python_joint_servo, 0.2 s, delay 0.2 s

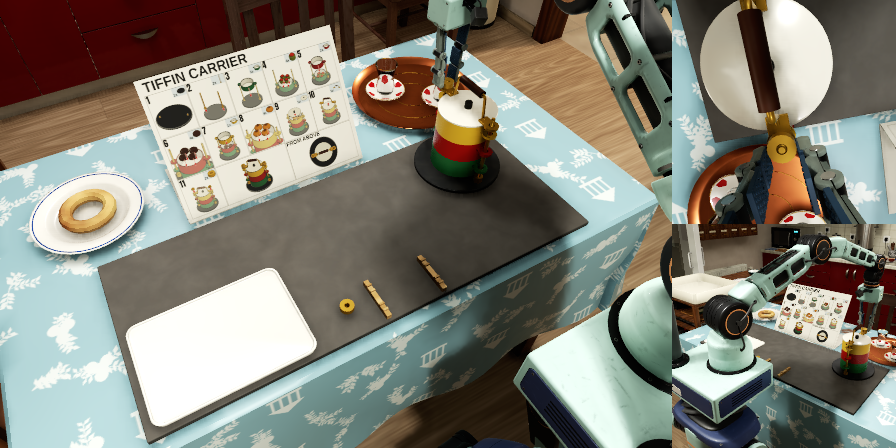R joints 12 59 -3 49 3 71 -18, 683 -151 203, 0 0 -100, -7 100 0, 26. Torso joints 392. Base. Camera -47 483 829, 58 -29 -76, -47 -88 -2
arm.servo_j([0.204, 1.037, -0.057, 0.858, 0.050, 1.247, -0.323])
arm.gripper.move(0.026)
torso.move(0.392)
base.move(0.000, 0.000, 0.000)

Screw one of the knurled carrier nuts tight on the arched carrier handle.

arm.servo_j([0.139, 1.033, -0.226, 0.883, 0.199, 1.236, 0.537])
arm.gripper.move(0.020)
